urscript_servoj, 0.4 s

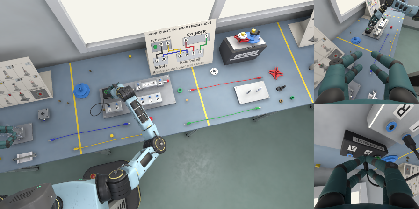R joints 33 44 -25 93 63 -70 -98, 593 -244 91, 47 38 -79, -52 85 11, 0, tips 19 -8 129, 19 5 129, -19 9 130, -19 -8 130. L joints 54 108 -48 130 145 -48 36, 401 234 289, 38 -74 -56, -89 -45 0, 18, tips 19 17 131, 19 -17 131, -19 -17 131, -19 17 131. Torso joints 671. Base. Camera 112 -403 1302, 27 -6 -96, -21 -98 0
servoj([0.5709, 0.7619, -0.4401, 1.6305, 1.1053, -1.2280, -1.7153]) # right
rq_move(255) # right
set_thumb([0.019, -0.008, 0.129]) # right
set_index([0.019, 0.005, 0.129]) # right
set_middle([-0.019, 0.009, 0.130]) # right
set_ring([-0.019, -0.008, 0.130]) # right
servoj([0.9482, 1.8803, -0.8374, 2.2650, 2.5259, -0.8393, 0.6240]) # left
rq_move(214) # left
set_thumb([0.019, 0.017, 0.131]) # left
set_index([0.019, -0.017, 0.131]) # left
set_middle([-0.019, -0.017, 0.131]) # left
set_ring([-0.019, 0.017, 0.131]) # left
set_torso([0.671])
set_base([0.000, 0.000, 0.0000])

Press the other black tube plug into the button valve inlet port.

servoj([0.5616, 0.7552, -0.4463, 1.6156, 1.1003, -1.2113, -1.7259]) # right
set_thumb([0.019, -0.006, 0.129]) # right
set_index([0.019, 0.003, 0.128]) # right
set_middle([-0.019, 0.003, 0.128]) # right
set_ring([-0.019, -0.001, 0.127]) # right
servoj([0.9442, 1.8735, -0.8333, 2.2612, 2.5199, -0.8400, 0.6295]) # left
set_index([0.019, -0.016, 0.131]) # left
set_base([0.000, 0.000, -0.0001])
